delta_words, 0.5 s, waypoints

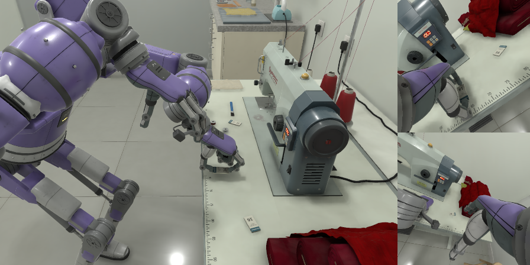R -54 301 492, 0 100 0, 97 0 -25, 96, tips 15 -12 123, 21 106 124, 4 106 125, -13 107 122. L 60 521 611, 0 100 0, -100 0 6, 25, tips 16 -20 106, 16 -74 107, 6 -44 65, -10 -42 57. Camera 541, 0 54 84, 100 0 0

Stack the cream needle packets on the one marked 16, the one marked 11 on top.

R right 0 L right 32 up 2 near 80 cw 33 close 15t500497499i500504499m500500500r500500500
